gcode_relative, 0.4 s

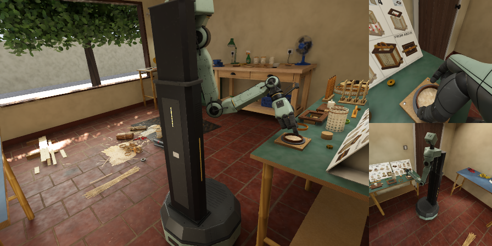R 166 -508 72, 13 -46 -88, -96 -27 0, 45, tips 20 12 149, 19 100 150, 8 53 89, -13 48 80. Base. Camera -828 -713 499, 67 64 -37, 67 -74 -8

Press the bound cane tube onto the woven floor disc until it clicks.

G91 G1 X72.8 Y-31.6 Z25.0 A-3.7 B-1.1 C6.4 S49.7
